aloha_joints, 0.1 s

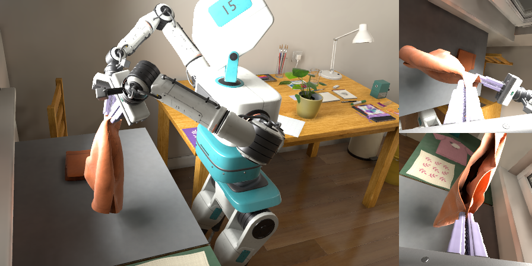R joints -29 140 31 113 -4 30 -89, 474 -73 1107, 26 73 -63, 94 -5 34, 4. L joints 129 49 -101 86 142 -74 59, 487 120 1227, 14 -69 -71, 26 -67 70, 3. Torso joints 343. Base. Camera 670 1104 1739, -36 -80 -49, -92 37 8
[2.244, 0.847, -1.759, 1.502, 2.476, -1.300, 1.029, 0.02, -0.502, 2.436, 0.534, 1.969, -0.070, 0.527, -1.559, 0.03, 0.343, 0.000, 0.000, 0.000]

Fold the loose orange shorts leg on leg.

[2.245, 0.922, -1.778, 1.574, 2.460, -1.233, 1.087, 0.00, -0.448, 2.467, 0.547, 1.972, -0.162, 0.515, -1.454, 0.05, 0.343, 0.000, 0.000, 0.000]
